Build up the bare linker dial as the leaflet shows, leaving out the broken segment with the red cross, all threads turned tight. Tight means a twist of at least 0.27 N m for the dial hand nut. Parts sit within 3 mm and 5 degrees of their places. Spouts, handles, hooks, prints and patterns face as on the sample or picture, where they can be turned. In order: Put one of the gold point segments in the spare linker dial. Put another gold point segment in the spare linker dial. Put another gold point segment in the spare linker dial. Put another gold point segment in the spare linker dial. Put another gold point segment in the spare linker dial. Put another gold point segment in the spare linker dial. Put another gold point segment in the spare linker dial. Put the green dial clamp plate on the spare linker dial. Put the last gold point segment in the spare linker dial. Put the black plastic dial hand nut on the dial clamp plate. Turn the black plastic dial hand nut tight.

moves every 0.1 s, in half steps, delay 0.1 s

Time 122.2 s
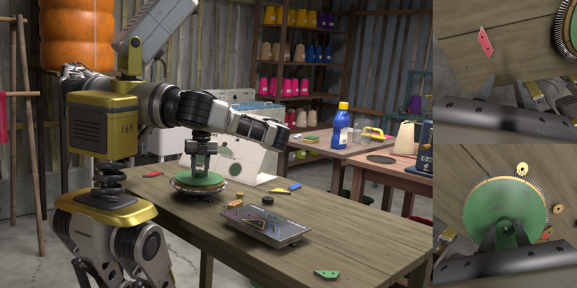C513 R491614612500600500598500519034e549565569 L435603644500600500531500405042e366534656

hold
R500500500
hold
hold
R500500500500500500532
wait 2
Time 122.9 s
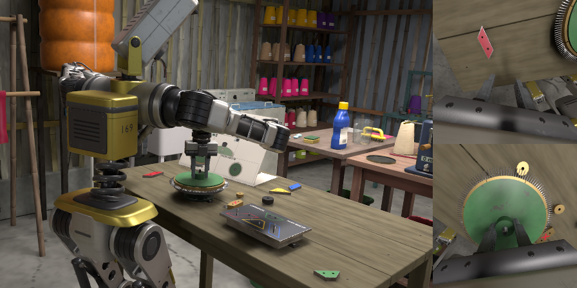C513 R491615612500600500598500519049e548566569 L435603644500600500531500405042e366534656

hold
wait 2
R500496500
R500492500
R500480500
R501468498
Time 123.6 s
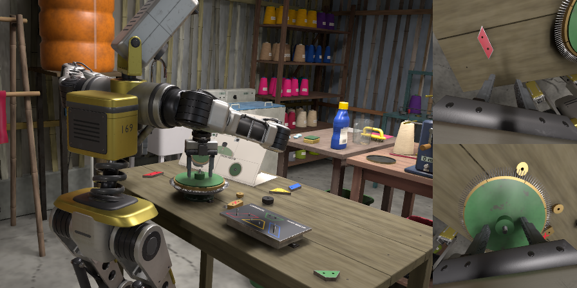C513 R491614612500600500598500519066e549565569 L435603644500600500531500405042e366534656

R509460497500496500500
R524458497500488500500
R554464489500472500500
R585472482500458500500
R607486478500448500500
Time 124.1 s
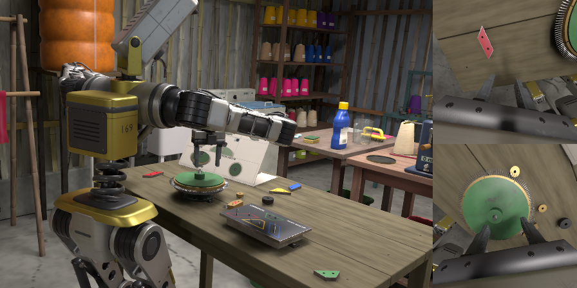C513 R500603610500600500594500534066e552560565 L435603644500600500531500405042e366534656

R618498478500444500500
R622510479500446500500
R623518481500450500500
R620528485501450498500
R613538487501452498500
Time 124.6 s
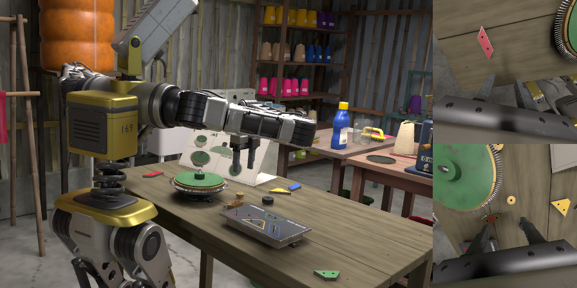C513 R533605605499600500567500574066e561554540 L435603644500600500531500405042e366534656

R595546490500456500500
R574548491500462500500
R544542495501474498500
R518534497501488498500
R504526499
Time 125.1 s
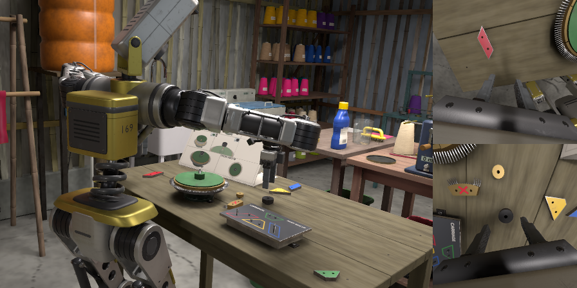C513 R553617602500600500539500592066e561555530 L435603644500600500531500405042e366534656

R499520502
R499514502
hold
R500502500
hold
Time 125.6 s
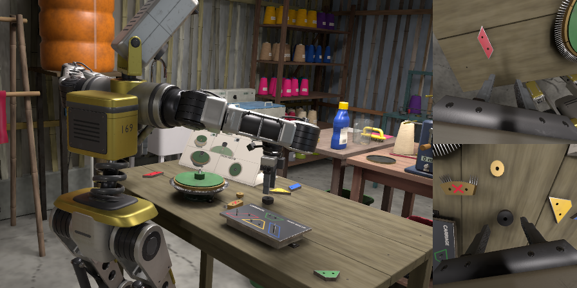C513 R553621602500600500539500592066e561557531 L435603644500600500531500405042e366534656

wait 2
R500506500
R499512502
R499524502
R499534502
R499540502
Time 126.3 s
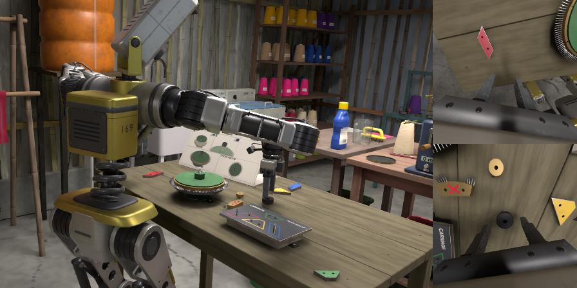C513 R553625602500600500539500592066e561558531 L435603644500600500531500405042e366534656

R500536500
R500526500
R500514500
R500508500e501496504
hold
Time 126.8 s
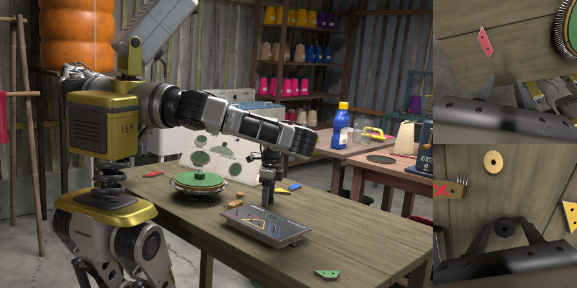C513 R553632602500600500539500592066e560561532 L435603644500600500531500405042e366534656

hold
hold
R500498500500498500460
R500498500500498500460
R500500500500500500460
hold
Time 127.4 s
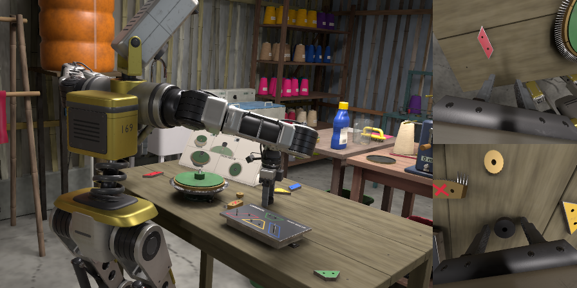C513 R553632603500600500538500592066e560560533 L435603644500600500531500405042e366534656

hold
R500500500500500500460
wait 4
R500496500
R500490500
R496474501500498500500
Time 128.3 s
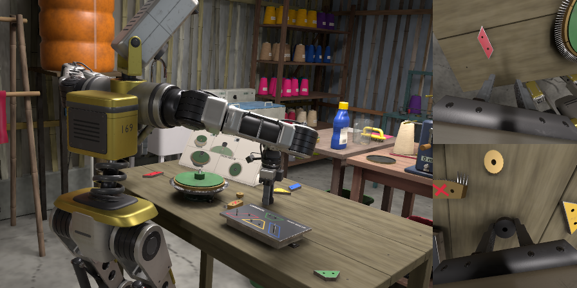C513 R553632603500600500538500592039e560560533 L435603644500600500531500405042e366534656

R489458501500494500500
R474442503500484500500
R456430505500474500500
R433426509498462499500
R412430513498452499500
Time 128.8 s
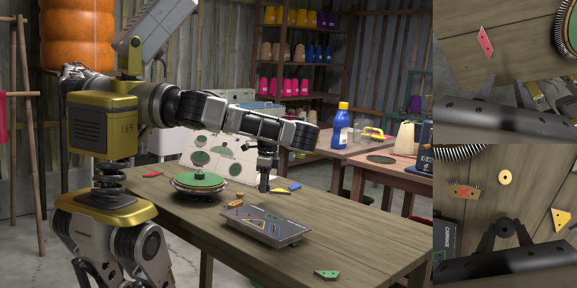C513 R549621603500600501530499595039e561556532 L435603644500600500531500405042e366534656

R399438517500448500500
R390446518499444502500
R384456517499442502500
R382466516500442500500e479494588
R386480517500444500500e472498590
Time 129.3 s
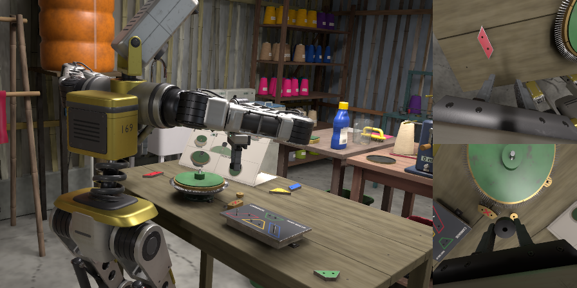C513 R519603608500600500477500597039e560555548 L435603644500600500531500405042e366534656

R395492516499448502500e465502586
R415506512499458502500
R438516510500470500500
R463520505500484500500
R482516503499494502500
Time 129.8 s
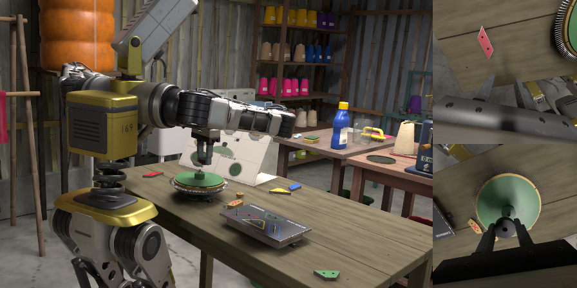C513 R494602611500600500438500578039e551555569 L435603644500600500531500405042e366534656

R496510501500498500500
R500504500
R500502500
hold
hold
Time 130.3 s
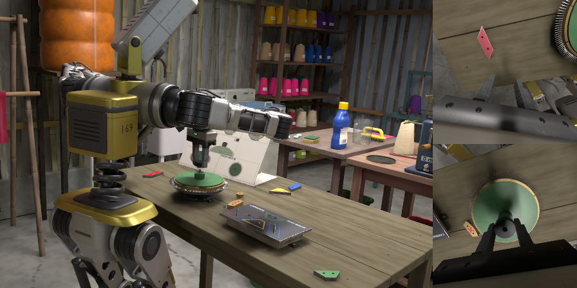C513 R491604612500600500435500576039e550557571 L435603644500600500531500405042e366534656

hold
R500502500
R500504500
R500510500
R500514500
R500514500
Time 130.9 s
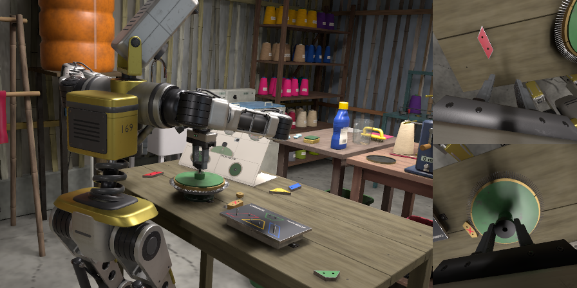C513 R491606612501600500436500576039e550557571 L435603644500600500531500405042e366534656

R500514500
R500512500
hold
R500504500500500500500
hold
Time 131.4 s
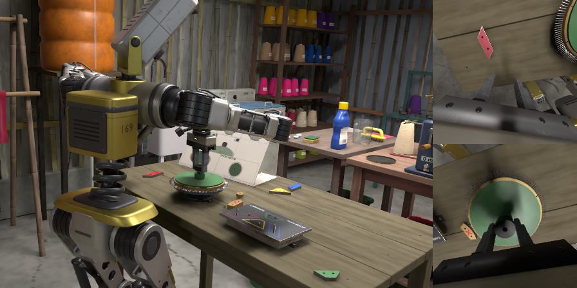C513 R491608612500600500436500577039e550559570 L435603644500600500531500405042e366534656

hold
R500504500500540500500
R500504500500582500500
R501504498500600500500
R501504498500602500500
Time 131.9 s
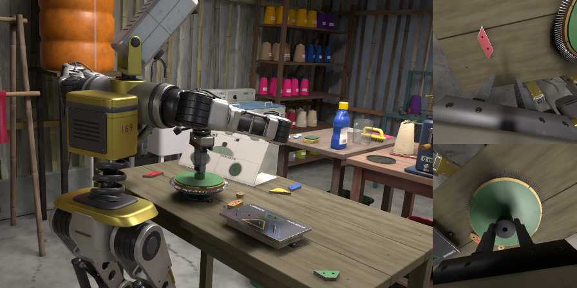C513 R491608612500600500470500595039e549560570 L435603644500600500531500405042e366534656

R501504498500600500500
R501504498500600500500
R501504498500600500500
R501504498500600500500
R501504498500602500500
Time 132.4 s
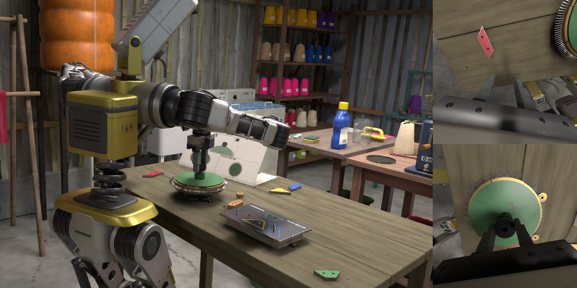C513 R491608612500600500559500581039e549564570 L435603644500600500531500405042e366534656

R501504498500602500500e502496499
R501502498500600500500
R501502498500600500500
R499502498500600500500
R499502498500600500500e502496499
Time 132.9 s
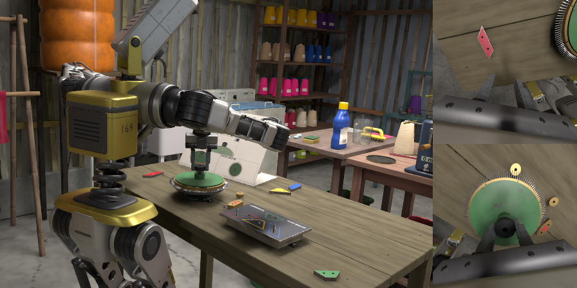C513 R491608612500600500600500499039e548565569 L435603644500600500531500405042e366534656

R499502498500602500500e506484500
R499502498500602500500
R499502498500600500500
R499502498500600500500e500500500
R499502498500600500500e504490501
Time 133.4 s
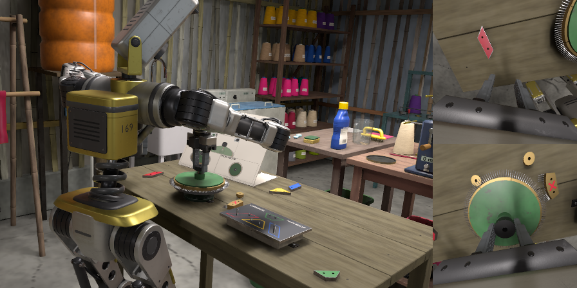C513 R491608612500600500558500418039e548565569 L435603644500600500531500405042e366534656

R499502498500600500500
R499502498500600500500
R499500498500592500500
R498500499500558500500
hold
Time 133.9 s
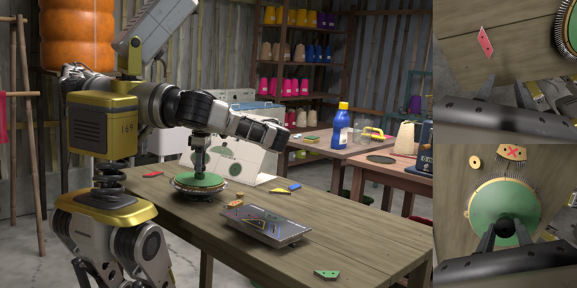C513 R492608612500600500474500404039e548566569 L435603644500600500531500405042e366534656

hold
R498500499500500500500
hold
R498502499500500500510
R498502499500500500506
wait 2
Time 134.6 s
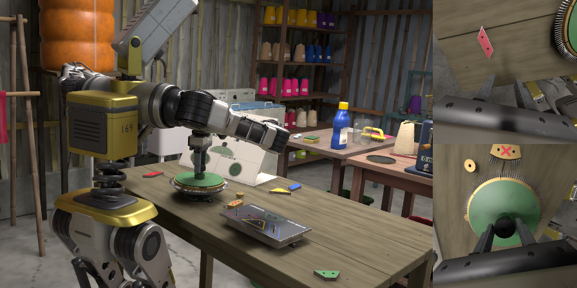C513 R491609612500600500469500405045e548567569 L435603644500600500531500405042e366534656

R500498500500492500500
R500498500500454500500
R500500500500414500500
R500500500500396500500
R500500500500394500500
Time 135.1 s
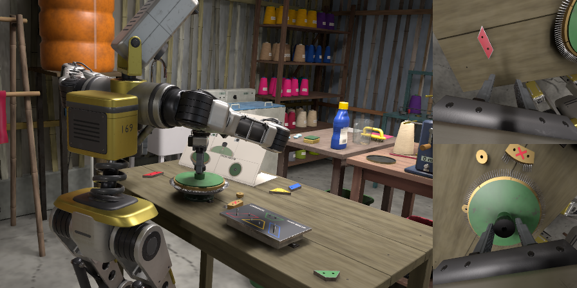C513 R491609612500600500503500400045e548565569 L435603644500600500531500405042e366534656

R500500500500394500500
R502500501500392500500e506478502
R502500499500392500500
R500498500500392500500
R498500499500392500500
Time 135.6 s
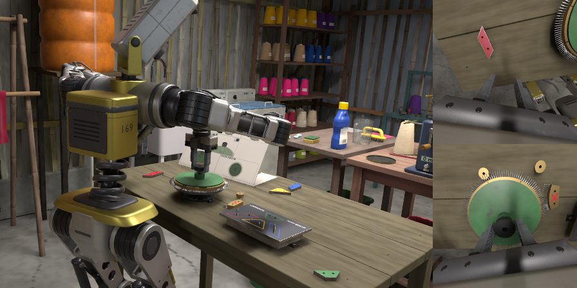C513 R491609612500600500586500450045e549560570 L435603644500600500531500405042e366534656

R498500499500394500500
R500500500500394500500
R502498501500392500500
R500500500500392500500
R500500500499392502500
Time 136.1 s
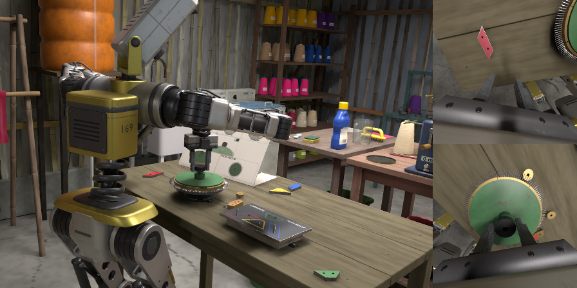C513 R491608612500600500588500547045e550557570 L435603644500600500531500405042e366534656

R500500500499392502500
R500500500500394500500
R500500500500394500500
R500500500500392500500
R500500500500392500500e501484502
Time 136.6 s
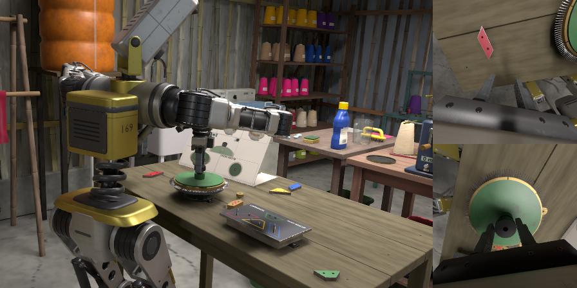C513 R491608612500600500516500599045e550555571 L435603644500600500531500405042e366534656

R500500500500392500500
R500498500500392500500
R500500500500394500500
R500500500500394500500
R500500500500392500500
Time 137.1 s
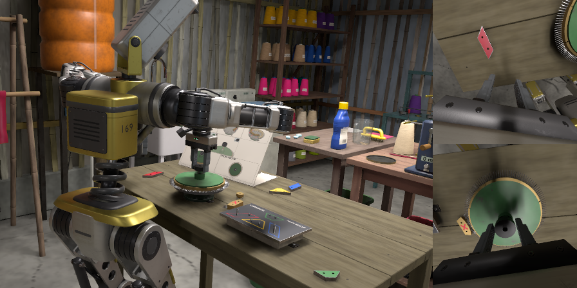C513 R491608612500600500424500565045e551551571 L435603644500600500531500405042e366534656

R500500500500392500500
R500500500500400500500
R500500500500438500500
R500500500500478500500
hold
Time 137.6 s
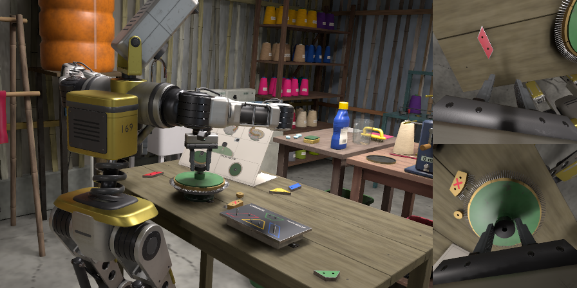C513 R491608612500600500403500474045e551550571 L435603644500600500531500405042e366534656

R500500500500500500490
hold
hold
hold
R498500499500508500494
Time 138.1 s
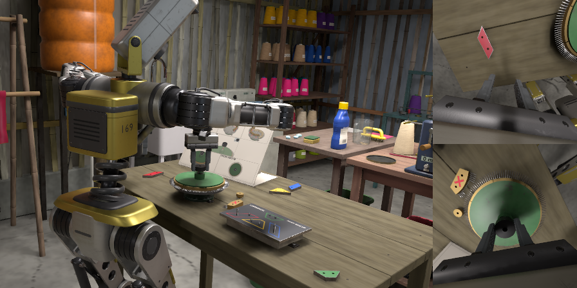C513 R491608612500600500404500472039e551550571 L435603644500600500531500405042e366534656

R498500499500546500500
R498500499500586500500
R500500500500606500500e500502500
R500500500500608500500
R500500500500608500500
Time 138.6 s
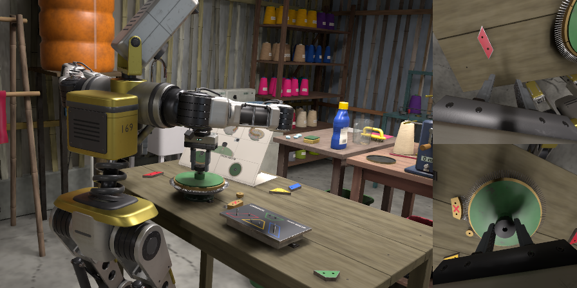C513 R491608612500600500403500526039e551551571 L435603644500600500531500405042e366534656

R500500500500608500500
R500500500500608500500
R500500500500608500500
R501500498500608500500
R501500498500608500500
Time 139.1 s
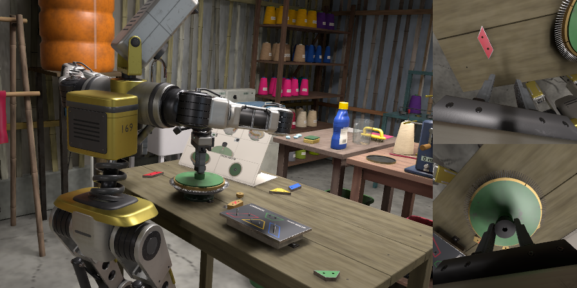C513 R491608612500600500482500598039e550553571 L435603644500600500531500405042e366534656

R501500498500608500500
R501500498500608500500e501506498
R501500498500608500500
R501500498500608500500
R501500498500608500500
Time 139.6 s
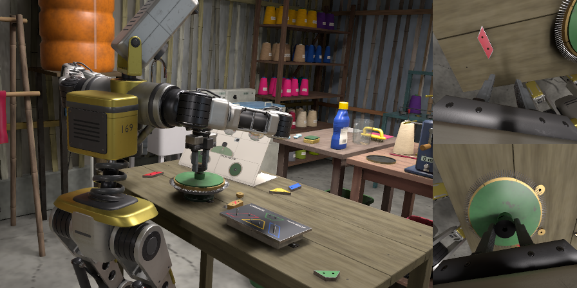C513 R491608612500600500575500567039e550556571 L435603644500600500531500405042e366534656

R501500496500608500500
R501500496500608500500
R499500496500608500500
R499500496500608500500
R499500498500608500500
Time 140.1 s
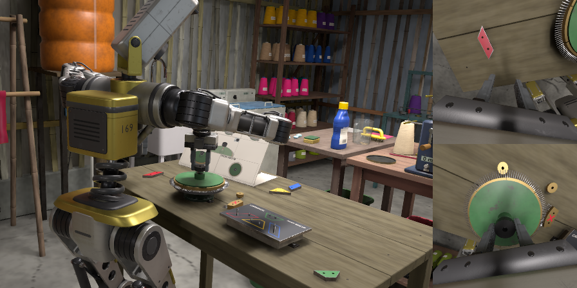C513 R491609612500600500596500471039e550560570 L435603644500600500531500405042e366534656

R499500498500608500500e498508499
R499500498500608500500
R499500498500608500500
R499500498500608500500
R497500497500608500500
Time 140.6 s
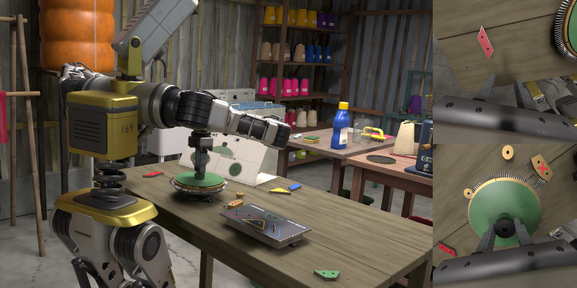C513 R492609612500600500524500403039e549563569 L435603644500600500531500405042e366534656

R497500497500600500500
R498500499500562500500
R498500499500522500500 L498500499
hold
hold
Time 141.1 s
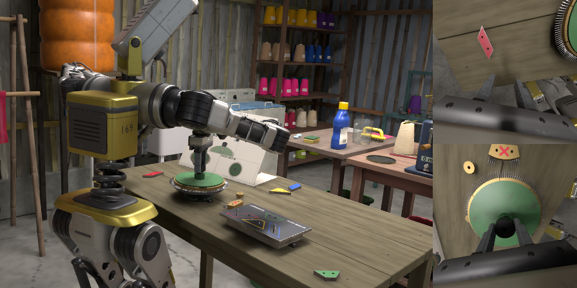C513 R492609612500600500466500406039e548567569 L435603644500600500531500405042e366534656

R498500499500498500510
R498500499500498500506
R498500499500492500500
R500500500500458500500
R500500500500420500500
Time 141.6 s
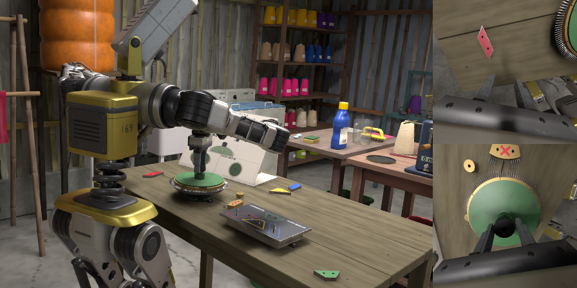C513 R491609612500600500468500405045e548566569 L435603644500600500531500405042e365534656

R500500500500402500500
R500500500500400500500
R500500500500400500500
R502500501500400500500
R502500501500400500500e506478502
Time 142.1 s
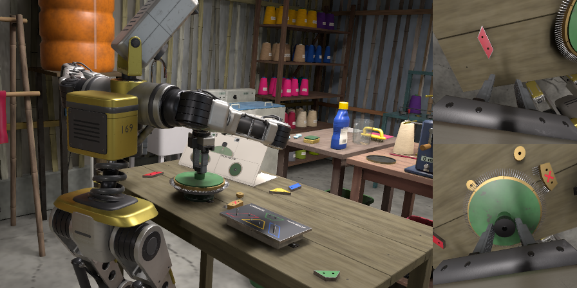C513 R491609612500600500560500420045e549563570 L435603644500600500531500405042e365534656

R500500500500400500500
R498500499500400500500
R498500499500400500500
R500500500500400500500
R500498500500400500500
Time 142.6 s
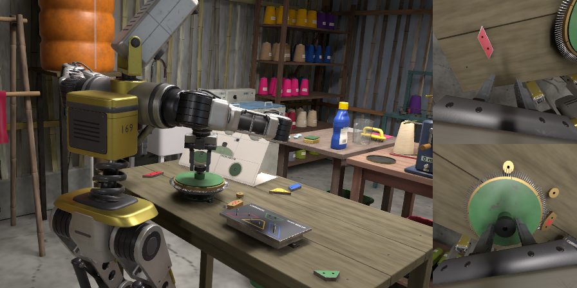C513 R491609612500600500600500502045e550559570 L435603644500600500531500405042e366534656

R500498500500400500500
R500500500500398500500
R500500500500398500500
R500500500499400502500
R500500500499400502500
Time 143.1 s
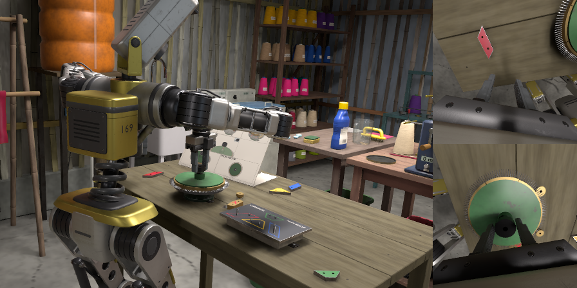C513 R491608612500600500556500583045e550556571 L435603644500600500531500405042e366534656

R500500500500400500500
R500500500500400500500
R500500500500400500500
R502500501500400500500
R500500500500400500500e501482502
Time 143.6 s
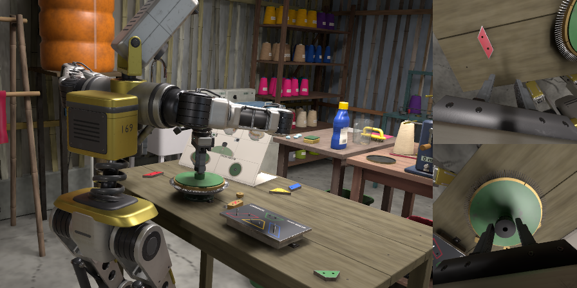C513 R491609612500600500475500597045e550554571 L435603644500600500531500405042e366534656

R500500500500400500500
R500500500500400500500
R500500500500400500500
R500500500500400500500
R500500500500398500500
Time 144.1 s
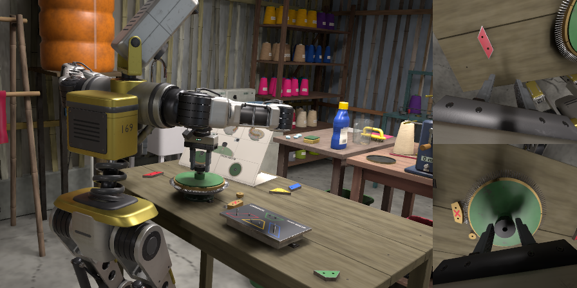C513 R491609612500600500404500526045e551550571 L435603644500600500531500405042e366534656

R500500500500406500500
R500500500500442500500
R500500500500480500500
hold
R500500500500500500490
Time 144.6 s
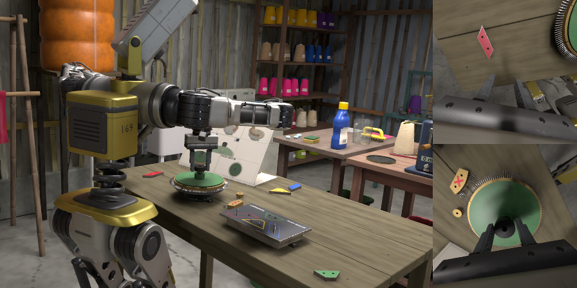C513 R491609612500600500404500472045e551549571 L435603644500600500531500405042e366534656

hold
hold
hold
R498500499500508500495
R498500499500546500500
R498500499500586500500
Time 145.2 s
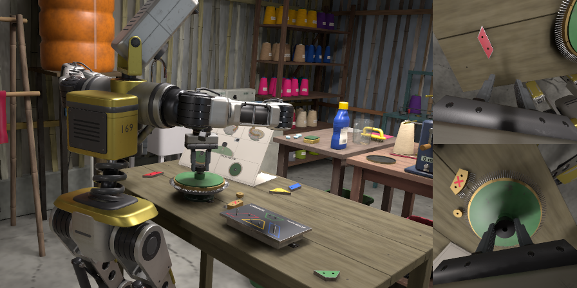C513 R491609612500600500403500474039e551549571 L435603644500600500531500405042e366534656

R500500500500604500500
R500500500500608500500
R500500500500608500500
R500500500500608500500e500504500
R500500500500608500500
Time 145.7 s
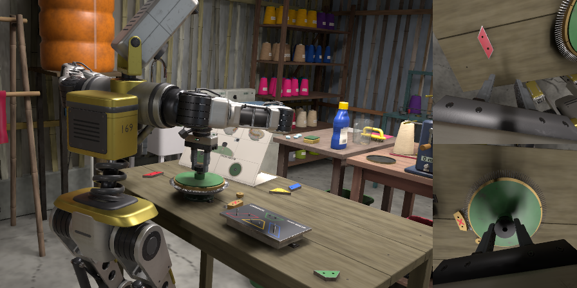C513 R491609612500600500421500562039e551552571 L435603644500600500531500405042e366534656

R500500500500608500500
R501500498500608500500
R501500498500608500500
R501500498500608500500
R501500498500608500500
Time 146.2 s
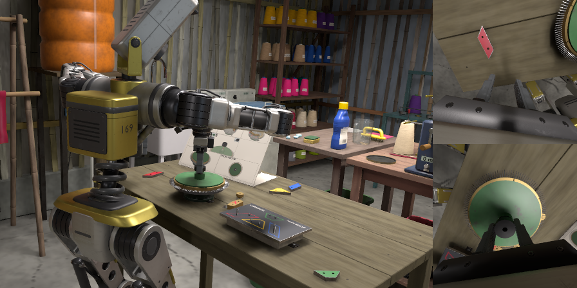C513 R491609612500600500512500599039e550555571 L435603644500600500531500405042e365534656

R501500498500608500500
R501500498500608500500
R501500498500608500500e501508496
R501500496500608500500
R501500496500610500500
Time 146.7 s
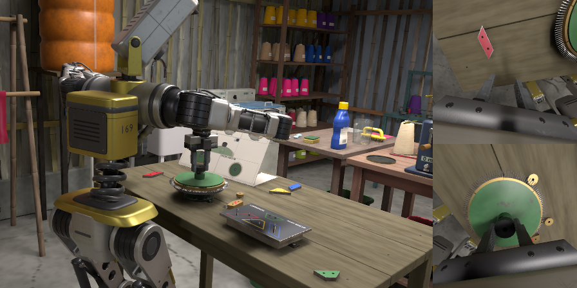C513 R491609612500600500591500541039e550558570 L435603644500600500531500405042e365534656

R499500496500608500500
R499500496500608500500
R499500498500608500500
R499500498500608500500
R499500498500608500500e498508499
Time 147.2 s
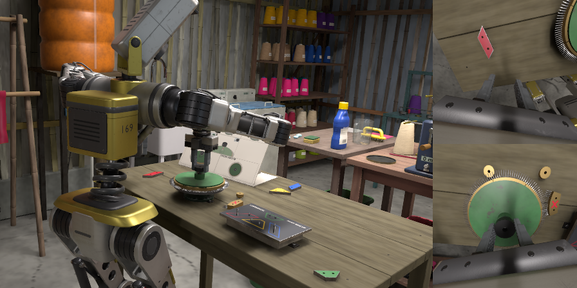C513 R491609612500600500582500443039e549562570 L435603644500600500531500405042e366534656

R499500498500608500500
R499500498500608500500
R499500498500608500500
R497500497500600500500
R498500499500562500500
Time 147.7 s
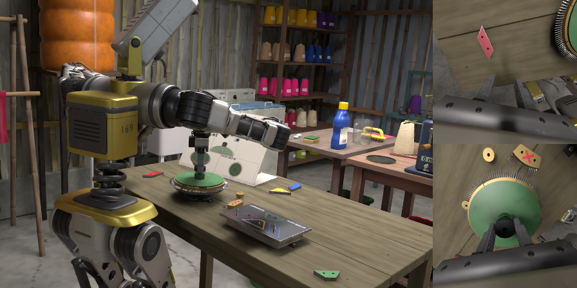C513 R492609612500600500494500400039e548565569 L435603644500600500531500405042e366534656

hold
R498500499
R498500499500500500500
hold
R498500499500498500510
R498500499500498500507
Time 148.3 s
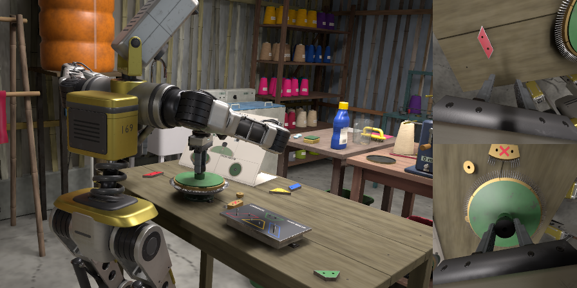C513 R492609612500600500466500406039e548566569 L435603644500600500531500405042e366534656

hold
hold
R500500500500492500500
R500500500500454500500
R500500500500414500500
